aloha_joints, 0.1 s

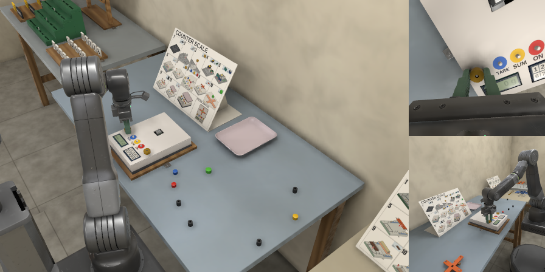R joints -64 36 81 0 63 85, 346 428 70, 0 0 -100, -37 -93 0, 24. Torso joints 382. Base. Camera -113 -708 1050, 45 61 -65, 80 -60 -1
[-1.109, 0.621, 1.419, -0.001, 1.098, 1.492, 0.22, 0.382, 0.000, 0.000, 0.000]

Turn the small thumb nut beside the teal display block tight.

[-1.110, 0.622, 1.417, -0.002, 1.101, 1.855, 0.00, 0.382, 0.000, 0.000, 0.000]
